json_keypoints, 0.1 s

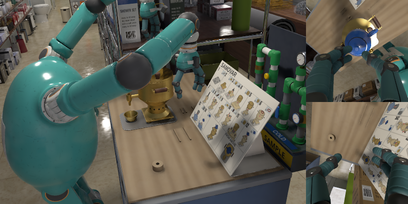R 441 -301 273, 0 0 -100, 96 28 0, 68, tips 0 -43 146, 12 42 147, -12 42 147. L 431 6 397, 6 4 -100, -78 -62 -8, 20, tips 0 19 145, 12 -18 147, -12 -18 146. Base. Camera -4 -1137 727, 31 83 -46, 92 -38 -7
{"right": {"points": [440.8, -300.6, 392.9, 398.5, -313.2, 272.9, 483.0, -289.0, 272.8], "thumb": [0.0, -43.1, 145.7], "index": [11.5, 41.9, 146.7], "middle": [-11.5, 41.8, 146.7]}, "left": {"points": [423.9, 0.5, 516.2, 415.8, -7.0, 395.1, 447.1, 18.1, 398.1], "thumb": [0.0, 19.1, 145.4], "index": [11.5, -18.3, 146.7], "middle": [-11.5, -18.2, 146.4]}, "base": [0.0, 0.0, 0.000]}

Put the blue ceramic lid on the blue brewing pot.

{"right": {"points": [440.8, -300.9, 393.2, 398.4, -313.5, 273.2, 483.3, -289.2, 273.1], "thumb": [0.0, -43.4, 145.7], "index": [11.5, 42.2, 146.7], "middle": [-11.5, 41.6, 146.7]}, "left": {"points": [424.4, 23.3, 516.2, 414.4, 14.2, 394.8, 449.9, 42.6, 398.3], "thumb": [0.0, 23.1, 145.4], "index": [11.5, -22.3, 146.7], "middle": [-11.5, -22.2, 146.4]}, "base": [-0.1, 0.0, 0.000]}
